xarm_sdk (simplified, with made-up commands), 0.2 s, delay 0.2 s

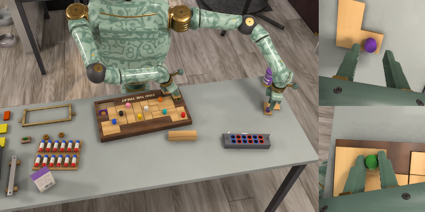R 197 233 946, -25 42 -87, 86 51 0, 20. L 259 719 928, 0 1 -100, 99 -16 0, 37. Base. Camera 1363 161 2195, -65 -1 -76, -2 100 1
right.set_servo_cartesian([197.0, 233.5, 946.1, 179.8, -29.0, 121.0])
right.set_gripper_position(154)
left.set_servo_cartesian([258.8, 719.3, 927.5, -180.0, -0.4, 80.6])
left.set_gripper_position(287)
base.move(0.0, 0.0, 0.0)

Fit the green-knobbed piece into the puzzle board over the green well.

right.set_servo_cartesian([197.7, 234.6, 926.3, 179.7, -29.0, 121.5])
right.set_gripper_position(0)
left.set_servo_cartesian([256.6, 717.5, 892.0, -180.0, -0.5, 80.6])
base.move(0.0, -0.1, 0.0)
